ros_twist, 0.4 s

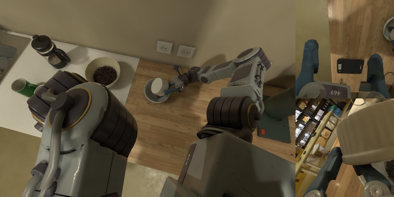R 236 -358 124, 55 82 -12, 66 -52 -54, 4. L 306 -60 438, 0 0 -100, 0 -100 0, 72. Base. Camera 185 -50 788, 16 -32 -93, -90 -44 0

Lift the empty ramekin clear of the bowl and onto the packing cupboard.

right_twist: {linear: {x: -0.010, y: -0.002, z: -0.001}, angular: {x: 0.12, y: -0.36, z: 0.00}}
right_gripper: {position: 0.000}
left_twist: {linear: {x: 0.000, y: 0.000, z: 0.000}, angular: {x: 0.00, y: 0.00, z: 0.00}}
left_gripper: {position: 0.072}
cmd_vel: {linear: {x: 0.000, y: 0.000}, angular: {z: 0.000}}
